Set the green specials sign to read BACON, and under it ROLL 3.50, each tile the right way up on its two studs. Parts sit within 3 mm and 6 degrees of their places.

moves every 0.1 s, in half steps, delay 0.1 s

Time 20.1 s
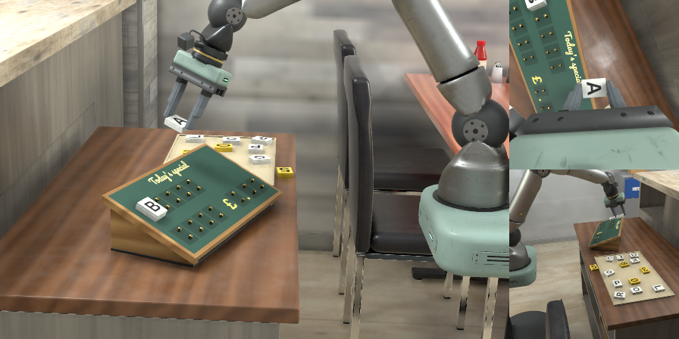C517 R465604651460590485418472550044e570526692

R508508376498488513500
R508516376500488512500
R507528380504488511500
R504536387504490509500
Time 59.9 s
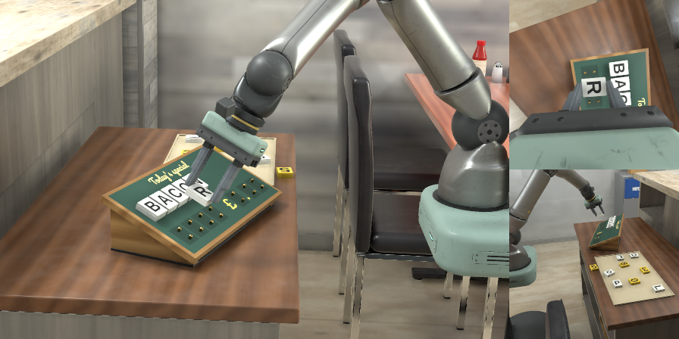C517 R479623592453587485416461539044e558534662

R486534491
R491518504
R496510503
R498504502
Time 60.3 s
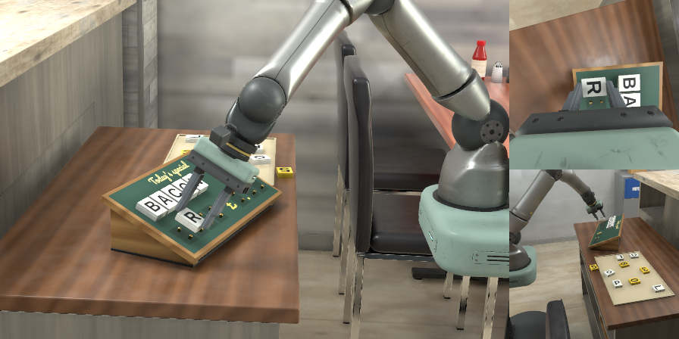C517 R476630589451586484416459536044e556537660

hold
hold
hold
R496508503
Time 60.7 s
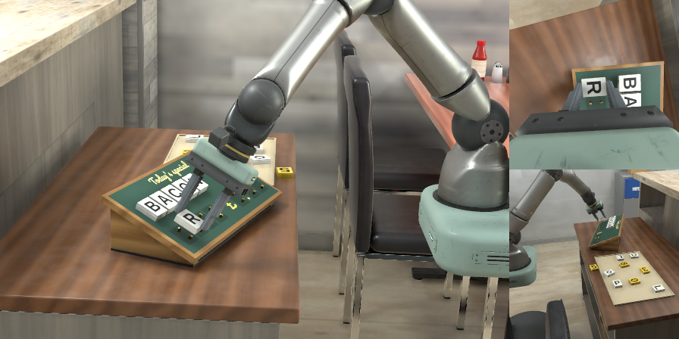C517 R476630589451586484416459537044e556537660

R495516503
R493518504
R494514501
R494512501
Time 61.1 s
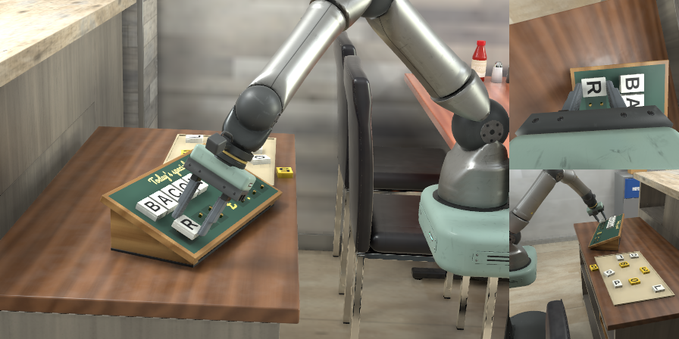C517 R475633590451586485416459537044e555538659

R496510501
R496508503
R498506502
hold
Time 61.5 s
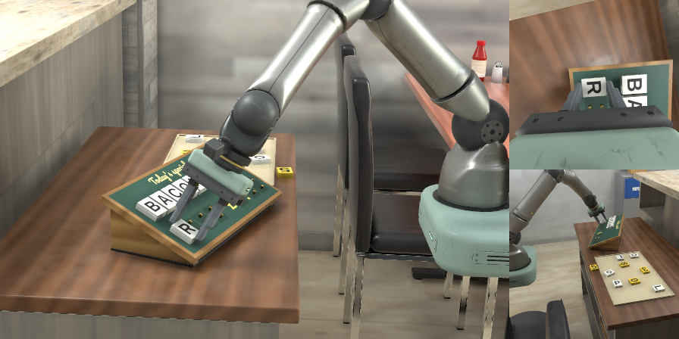C517 R474635590451586484416459537044e554539659

hold
R500502500500500500513
hold
hold
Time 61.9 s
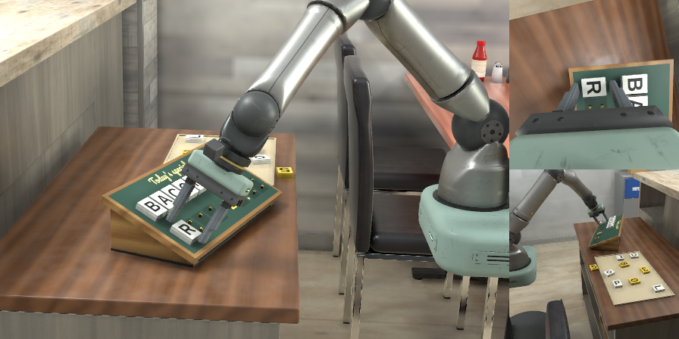C517 R474636590451586484416459537057e554539659

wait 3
R504488499
R510472500
R519456523502500500500
R524446550504498497500
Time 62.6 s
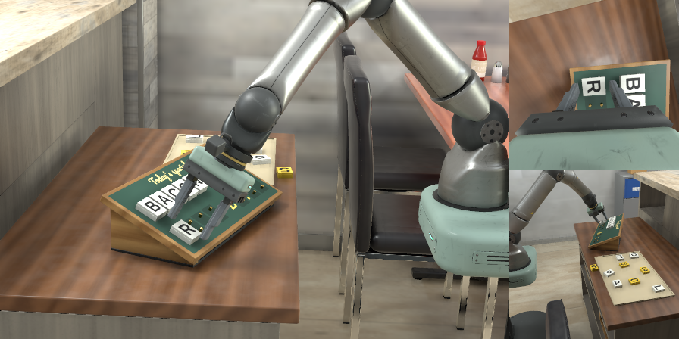C517 R475633590451586484416459537057e555538659

R528450580507494495500
R524464603513490493500e537464572
R523474616516488491500
R524480620518486486500
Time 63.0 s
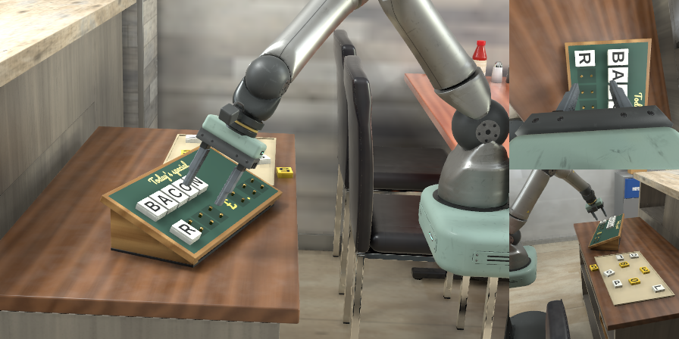C517 R481623607454588487414460531057e564529671

R523484618516484487500
R521488618514484489500
R522490620514484489500
R524492620515484491500
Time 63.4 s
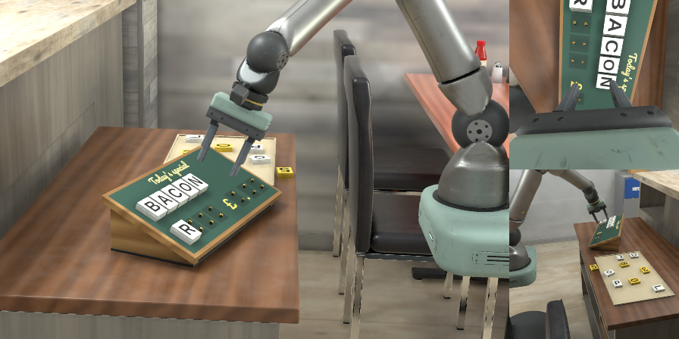C517 R486619633463593494408464516057e572524685

R522494620515484493500e540486547
R523498618515484493500
R522500620515484495500
R524500620515484495500
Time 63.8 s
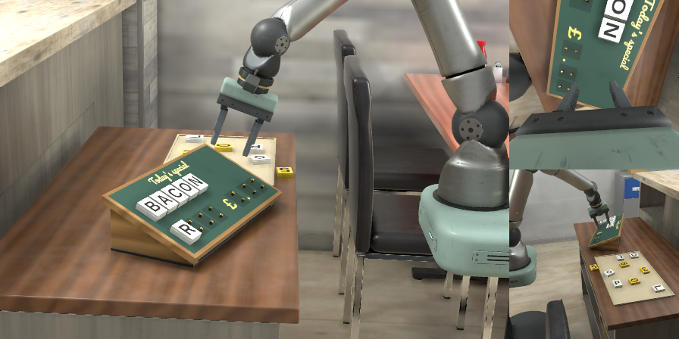C517 R491617660469595500405469501057e581520695

R524504620517486493500
R524508620520486490500
R524510620522484487500
R524512620522484488500e510506531
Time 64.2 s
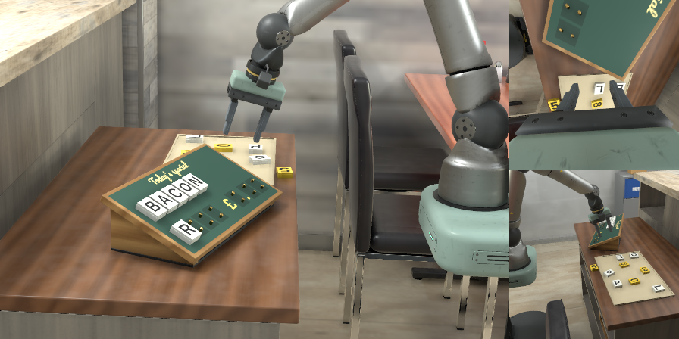C517 R496618686473596509404475485057e589519701

R524518620522486486500
R524524620521486484500
R523530618519486484500
R522538612515488485500
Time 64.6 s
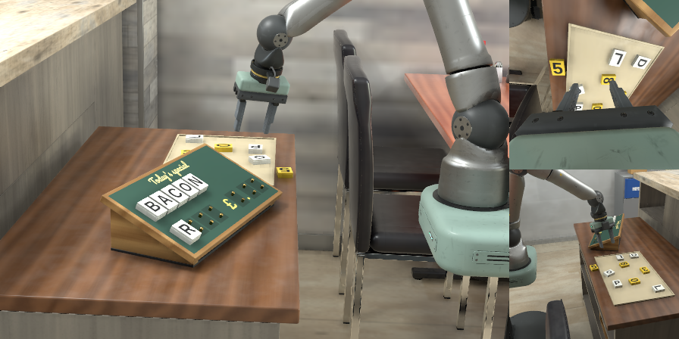C517 R501622713482596522405489471057e590521708

R518550592510492490500
R516556570507496495500
R510548541504498497500
R503534516e488516521
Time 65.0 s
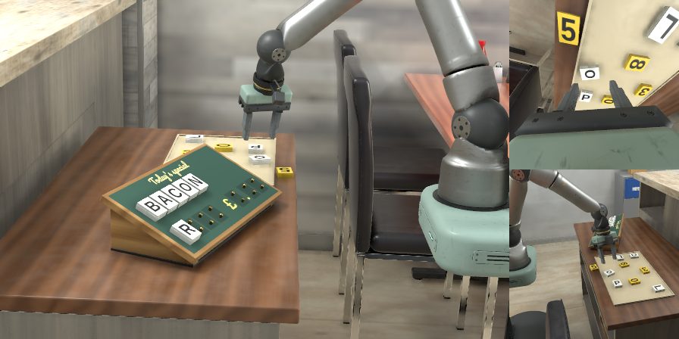C517 R506633734489595528407500464057e587525716

R500516502
R500504500
hold
hold
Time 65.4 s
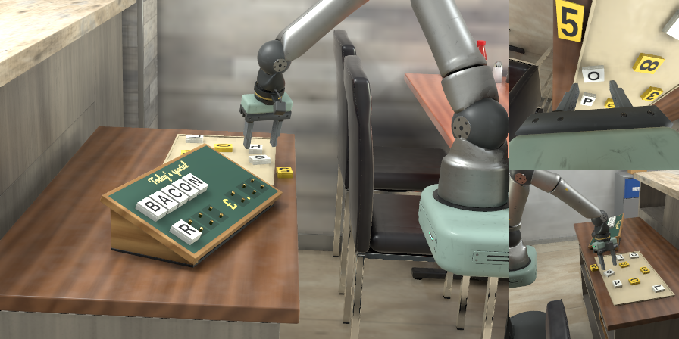C517 R506637736489595529407500463057e585527719

R500508500
R500516500
R500526500
R500534500
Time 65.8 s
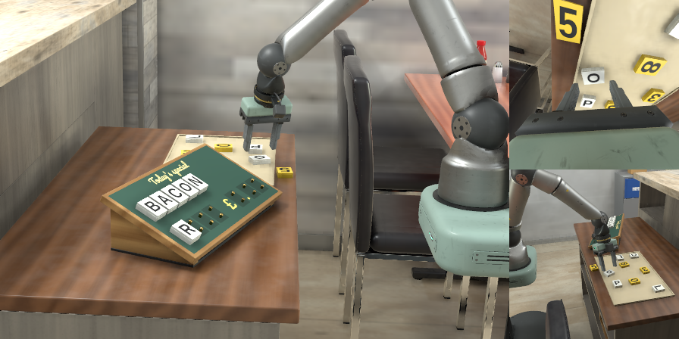C517 R506640736489595529407500464057e584528720

R500530500
R500520500
hold
hold
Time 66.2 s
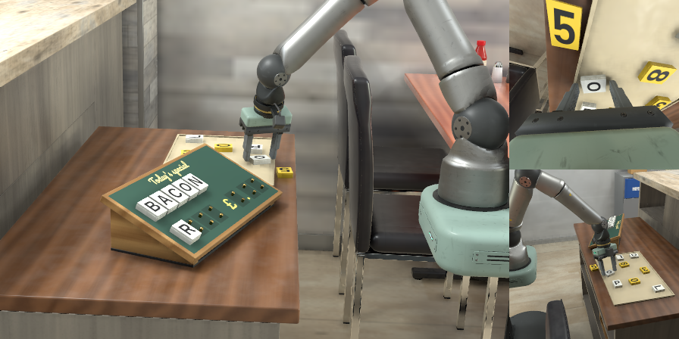C517 R506645736489595529407500464057e581530721

hold
R500500500500500500478
hold
hold
hold
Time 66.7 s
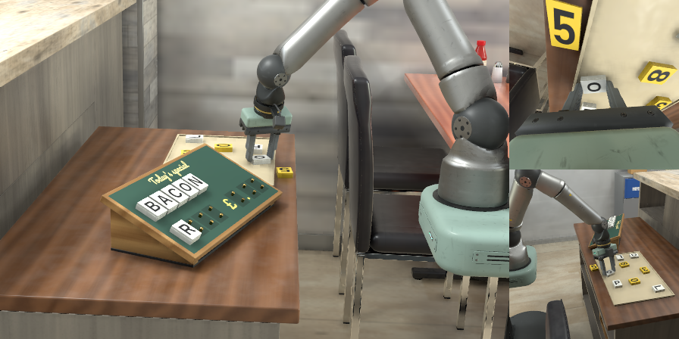C517 R506645736489595529407500464044e581530721

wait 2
R500486500
R500470498
R497444486
R494426471500504502500
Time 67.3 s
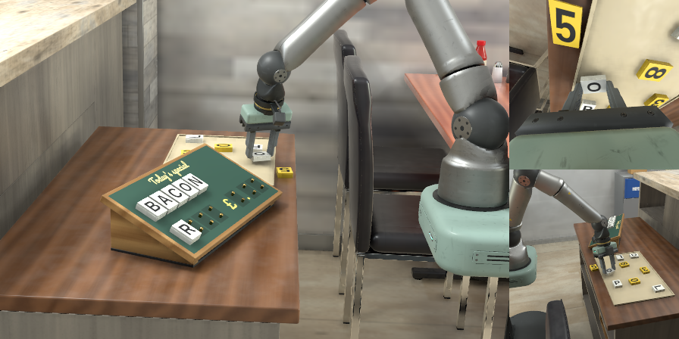C517 R506642736489595529407500464044e583529720

R491422443501508506500
R486430417500512508500
R482442400496516511500e511478453
R479456392491520514500
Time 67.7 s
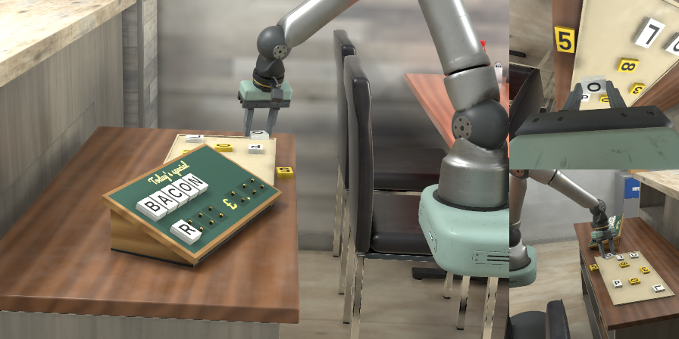C517 R504626724486594530405496469044e588522709

R480468388487520515500
R479474384485520515500
R479480384480518514500
R479486382480518512500
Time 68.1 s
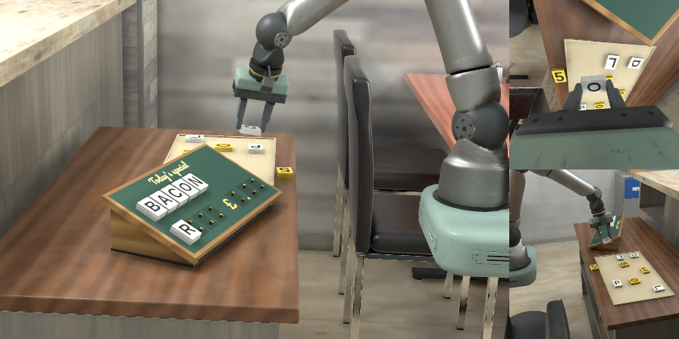C517 R500618699480595524403483485044e589518700

R481490382482520510500
R481494382485520509500
R479498384491520506500e459512478
R479500384496520503500e446520472
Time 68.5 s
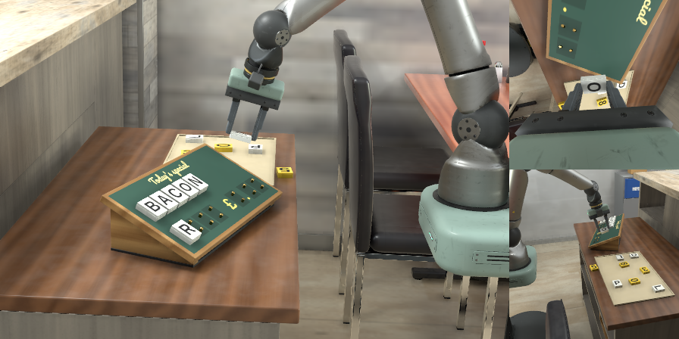C517 R495615673475596515403474502044e585519694

R482502387502522502500e439524459
R482504387509522502500e432528446
R482508389513522504500e428536433
R482512389517522505500e427546421
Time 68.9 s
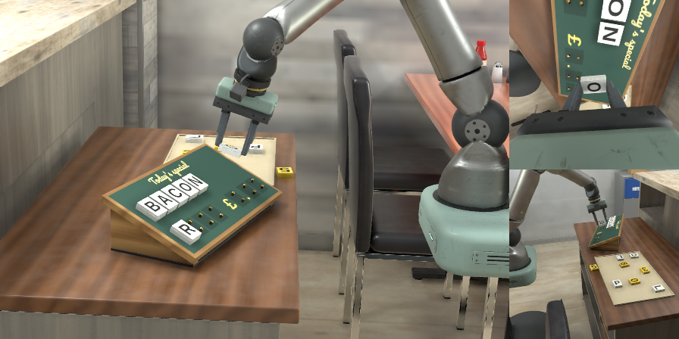C517 R491615647476595520406473518044e571524685

R483514391517522505500
R483516391518522507500
R483520391516520509500
R481528392510516510500
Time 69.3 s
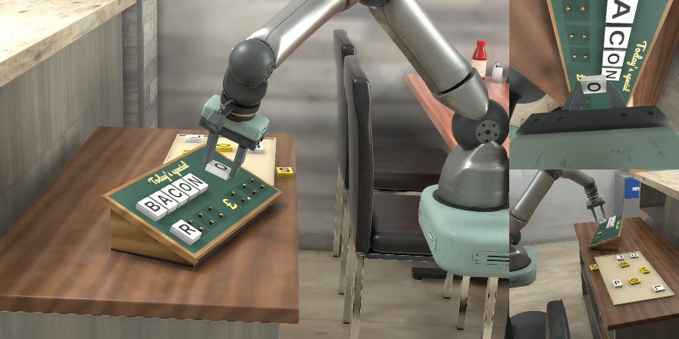C517 R487618623478590537411466530044e556535666

R479536404505512507500
R481540422503508504500
R485536454
R488528482498500502500
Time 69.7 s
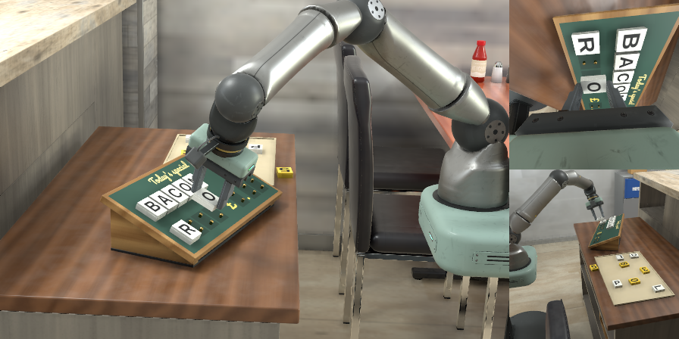C517 R483626602478587544416460537044e548551645

R491518498
R496510499
R498504500
hold
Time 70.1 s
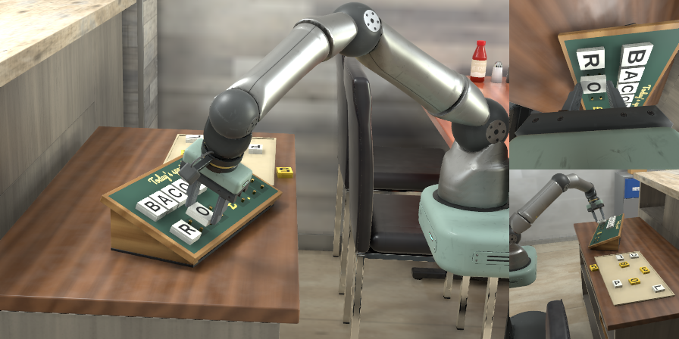C517 R481630599477587544416460537044e546554643

hold
R500500500
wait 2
R496508503
R495514503e491510506
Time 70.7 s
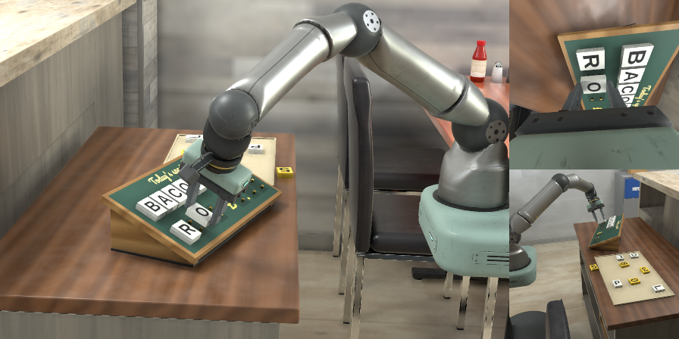C517 R480631599477587544416460537044e546554643

R493516504
R495516503
R494512501498498500500
R494510501
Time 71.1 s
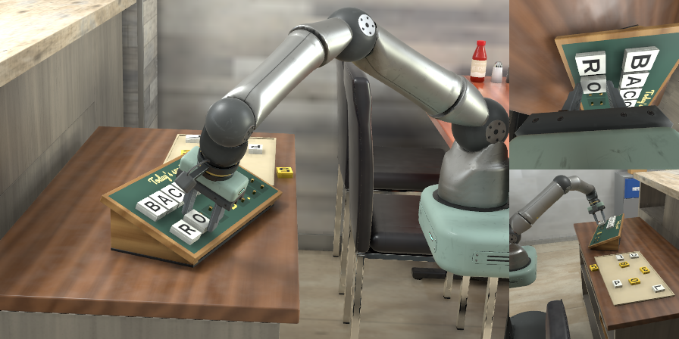C517 R479634600477587544416460537044e545557644

R496508503500500500500
R498506502
hold
hold
R500502500500500500513
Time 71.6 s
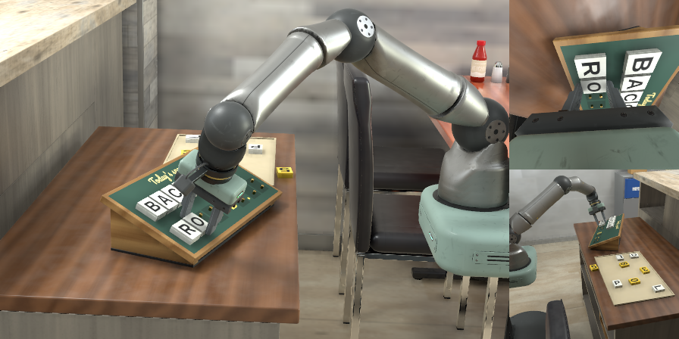C517 R478636600477587543416460537044e544557644

hold
hold
hold
hold
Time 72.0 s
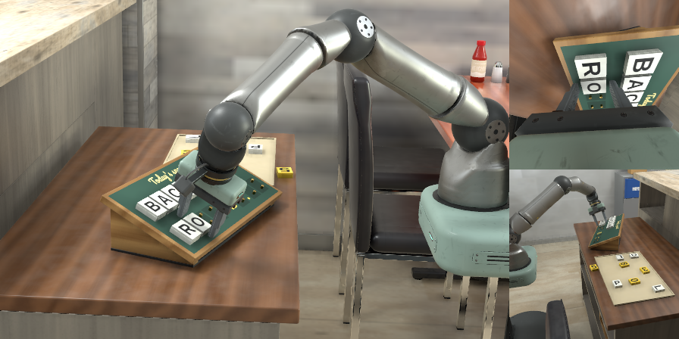C517 R478636600477587543416460537057e544557644

hold
R504488497
R510472498
R514446511
R515428534500500498507
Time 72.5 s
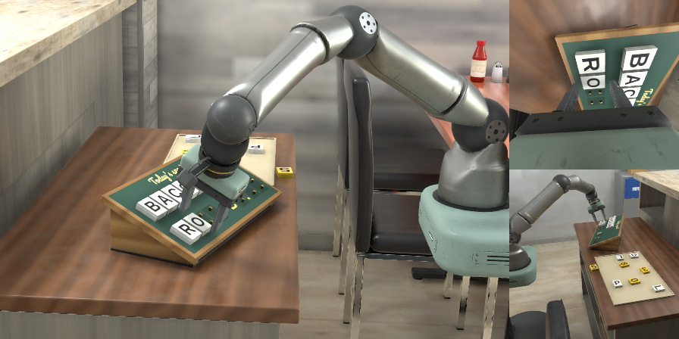C517 R480630601477587543416460537057e546553645

R509428566499498496500
R500440594497494495500
R493454609495492495500e524444589
R489466610491492494500
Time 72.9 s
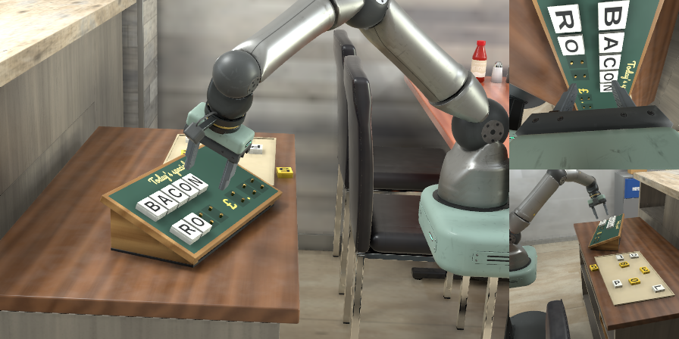C517 R481617617478589541414462535064e551543656

R488474613487492494500
R488478615487490496500
R488484615485488497500
R488486613485488499500
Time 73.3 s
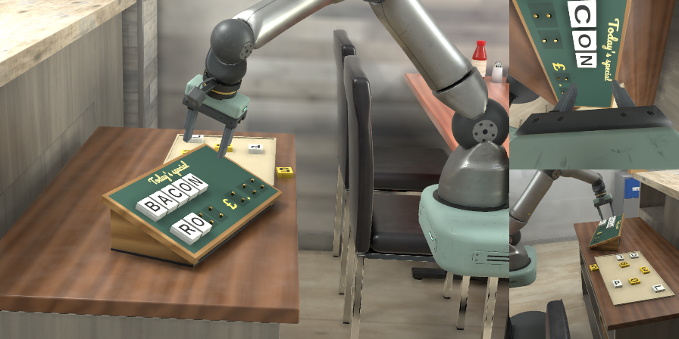C517 R478611642478593531410468531064e558532675

R486488615488490500500e537480574
R486492615490490500500
R487496619492490500500
R489496618496488501492
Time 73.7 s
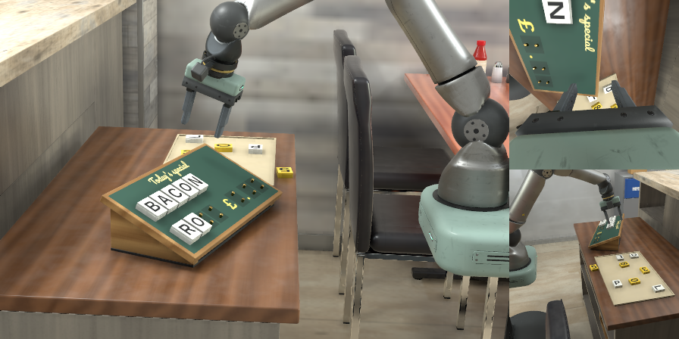C517 R475609668476595520408471526064e567528691

R487498619500490500500
R485502619504490497500
R485504621507492495500e499516549
R488506623511492494500e493522546
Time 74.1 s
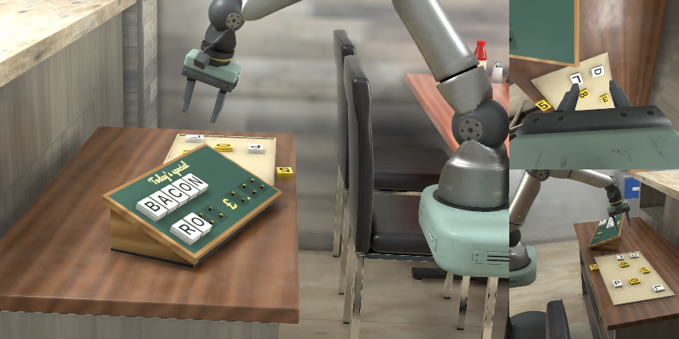C517 R472609694476595519406472518056e571527702

R489510620515492491500
R487512621516492489500
R487514621515494485500
R489518620513494485500
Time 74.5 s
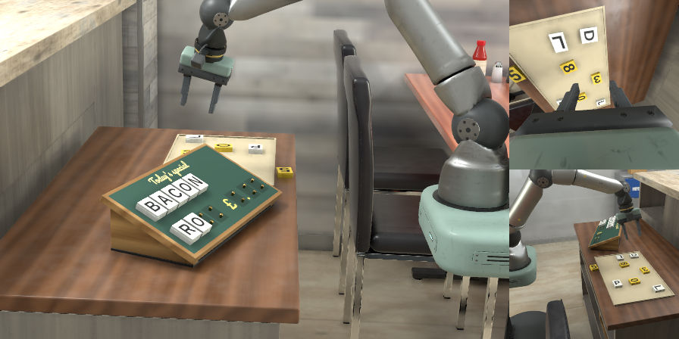C517 R470611722482595527403479510056e569533711

R489522620513494485500
R489524620513494483500e465554540
R488528616509492484500
R488536616507494484500
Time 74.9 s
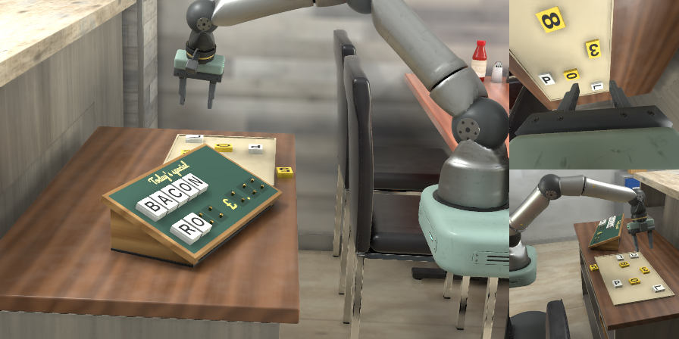C517 R467616748493593535400491503056e561543720

R489544610506494489500
R489554600502494491500
R493562587501496496500
R492568563502498498500
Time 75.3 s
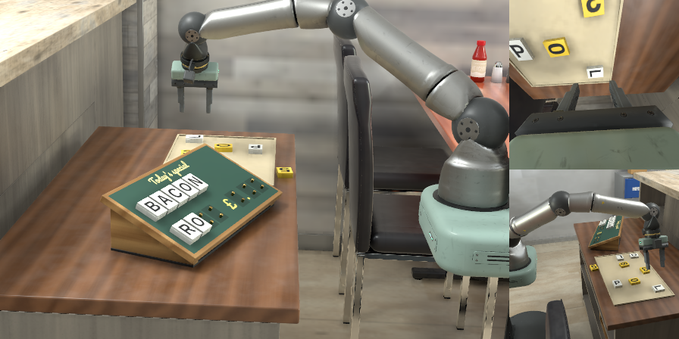C517 R465627772499593537400500499056e553559727

R497554535
R498538513
R500516502
R500506500
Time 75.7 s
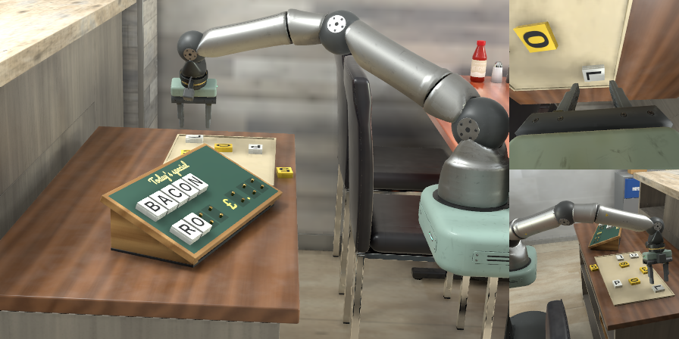C517 R465638779500593537400500498056e550568731

hold
hold
R498506498
R498514500
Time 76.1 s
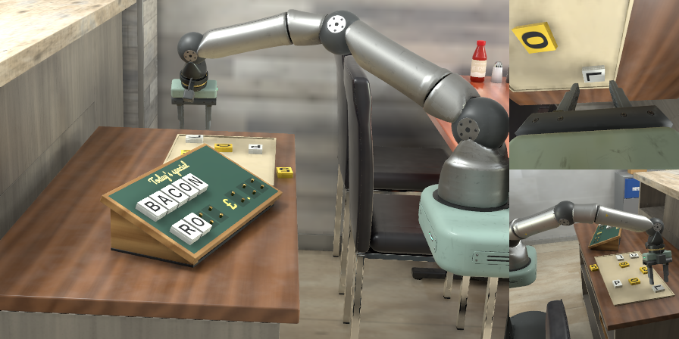C517 R465638779500593538400500498056e550568731

R500526500
R502534500
R500530500
R498518500
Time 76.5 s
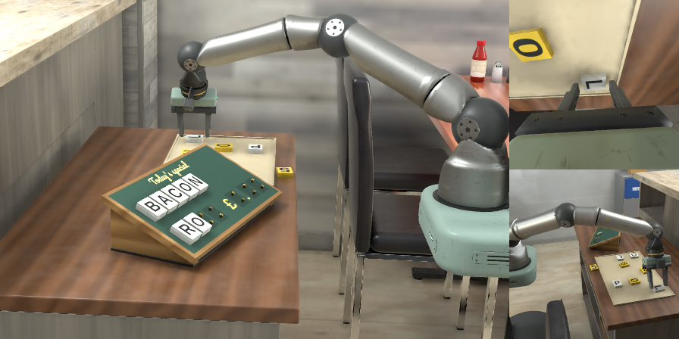C517 R465644779500593538400500498056e549570731

R500508500
hold
hold
R500500500500500500479
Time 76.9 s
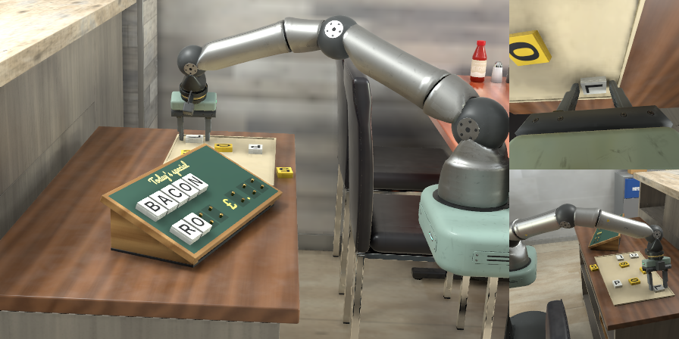C517 R465646779500593538400500498056e549571731

hold
hold
hold
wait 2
R500486500e505498505
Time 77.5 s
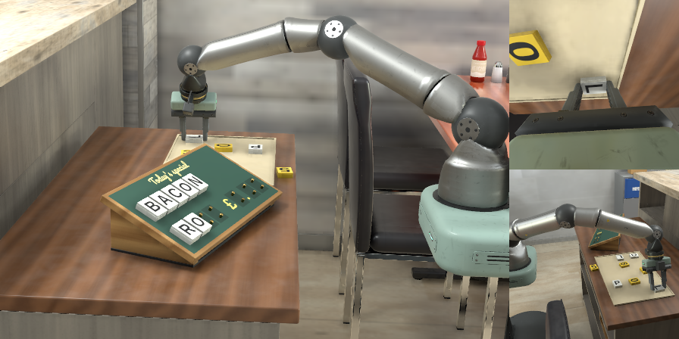C517 R465646779500593538400500498044e549571731

R500466498
R502438487
R502414469500502502500
R507408442501504504500
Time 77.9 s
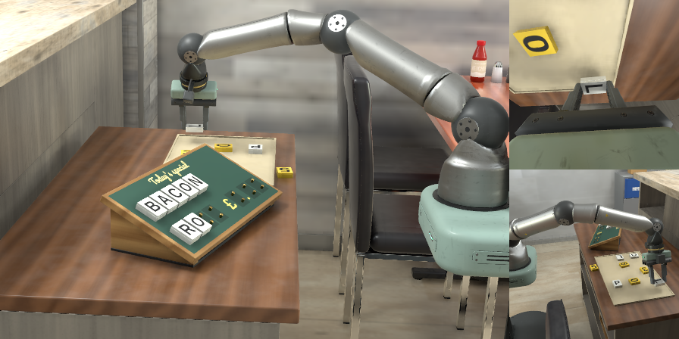C517 R465636777499593538400500499044e551568731

R510416418499504506500
R511430400498506511500
R513444391494508513500e540428468
R514458383491508516500e543434469
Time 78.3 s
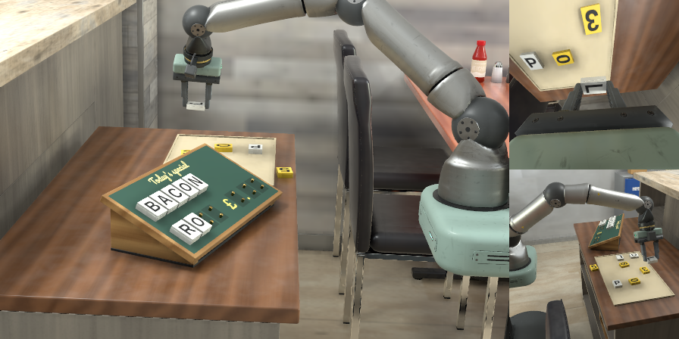C517 R467619758494593538400493503044e557551724

R515466381489508516500e542438465
R516474376487508517500e540446464
R516480376485508517500e538454464
R516484376485508515500e532460465
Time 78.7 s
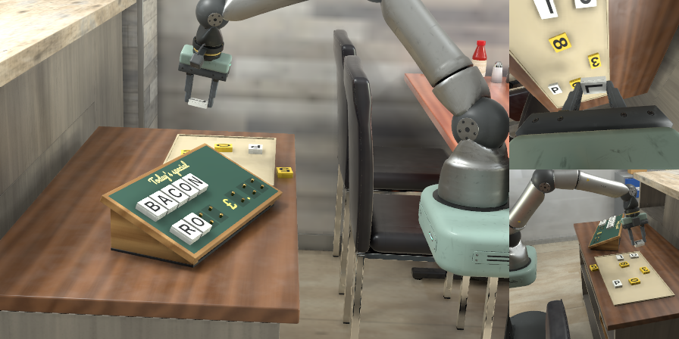C517 R470612731484594531402480510044e567537716

R516488375484508513500
R516494375485508509500
R516496375489508506500
R516498376493510505500
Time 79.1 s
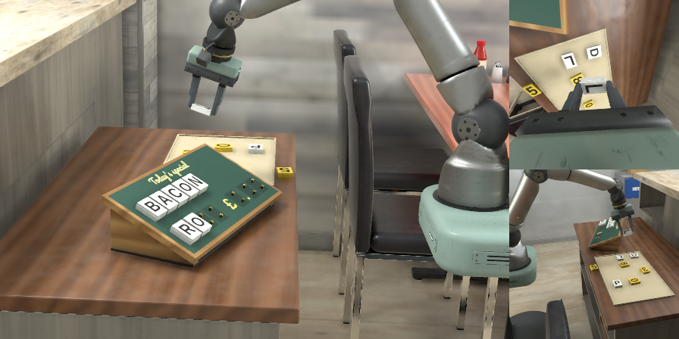C517 R474609703477595522406473519044e573528707

R516500376496512503500
R516504376502512500500e481498453
R517508380506512499500
R516510383512512498500
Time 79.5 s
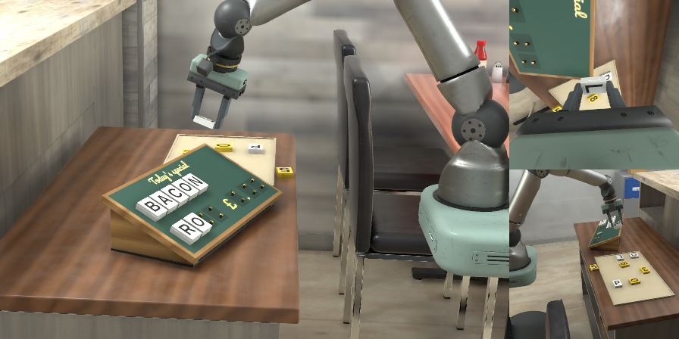C517 R478610676477595523408471527044e571526696

R515510381514512497500
R515514381516512499500
R516516385519512502500
R518520382519512502500e452538420
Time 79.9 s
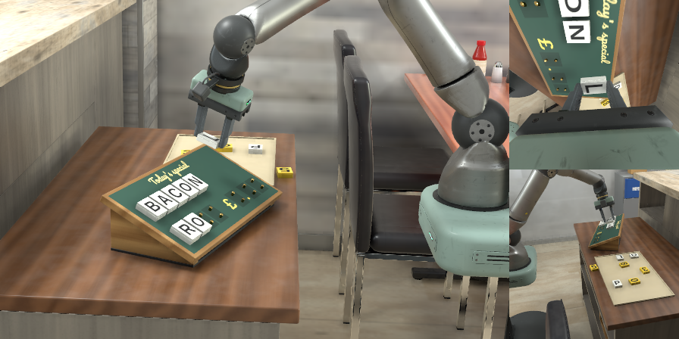C517 R481612649481591536411469533044e563529682

R518524382517510503500e453546418
R514532385513508506500e461550414
R512536387509508506500
R508546398505506505500
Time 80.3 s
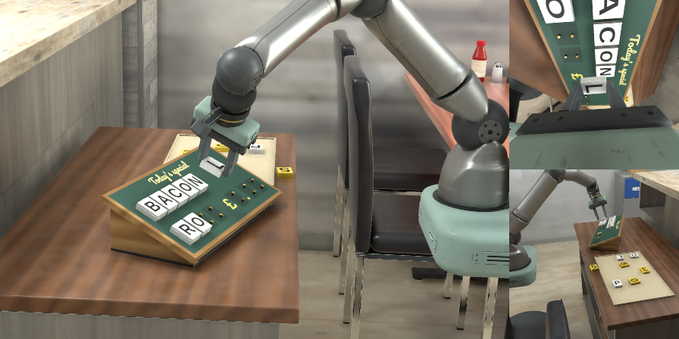C517 R485618623481586548415462535044e553539663

R502554418
R497548452
R493536483
R493520497
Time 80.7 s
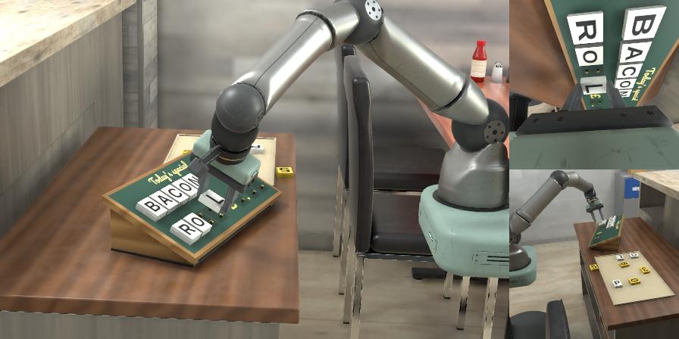C517 R485629609481585550416460536044e548550649

R496512499
hold
hold
hold
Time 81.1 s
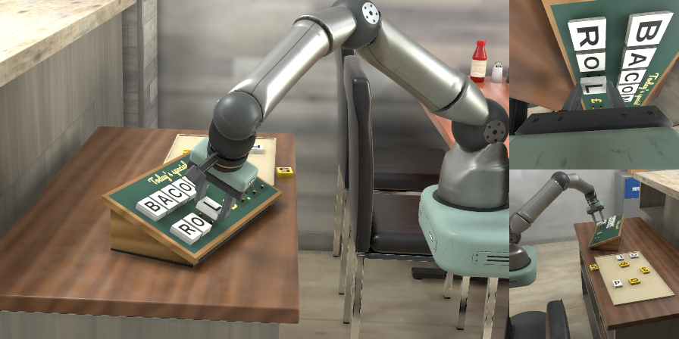C517 R484631609481585549416460536044e547551648

R496506503498500502500
R495514503
R495516503498500500500
R495516503
